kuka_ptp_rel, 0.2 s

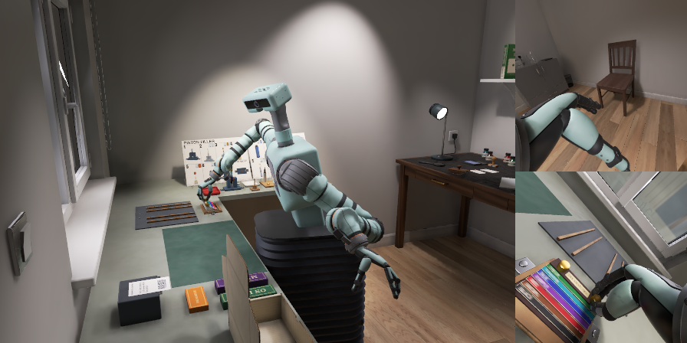R joints -56 107 32 114 67 -13 38, 423 -443 41, 6 2 -100, 98 21 6, 9, tips 10 29 104, 20 48 105, 6 51 106. L joints -40 7 77 138 55 -118 147, -48 627 116, 23 52 -82, 91 -42 -2, 81, tips 13 10 103, 18 -89 104, 3 -90 105. Torso joints 170. Base. Camera 316 1463 649, -9 -97 -24, -100 9 -2

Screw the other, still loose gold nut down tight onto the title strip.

R: PTP_REL {A1 16.02, A2 -2.24, A3 -14.11, A4 3.66, A5 -13.47, A6 -9.64, A7 23.67}
R: GRIP(0.0)
L: PTP_REL {A1 0.07, A2 -0.11, A3 -0.21, A4 0.04, A5 -0.36, A6 0.09, A7 -0.06}
SET_torso({t1 1.2})
